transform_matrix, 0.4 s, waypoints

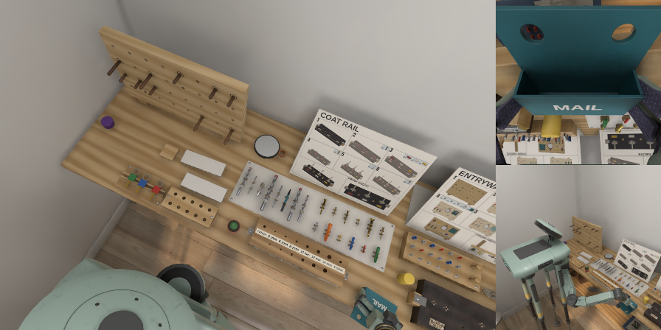R 461 -595 19, 57 -7 -82, 12 99 0, 116. Base. Camera 278 -110 1100, 39 11 -92, 43 -90 7
matrix: -0.813 0.124 0.569 0.461 0.102 0.992 -0.071 -0.595 -0.574 0.001 -0.819 0.019; gripper: 0.116
base: 0.000 0.000 0.000

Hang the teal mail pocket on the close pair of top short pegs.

matrix: -0.814 0.113 0.569 0.461 0.094 0.994 -0.063 -0.595 -0.573 0.002 -0.820 0.029; gripper: 0.110
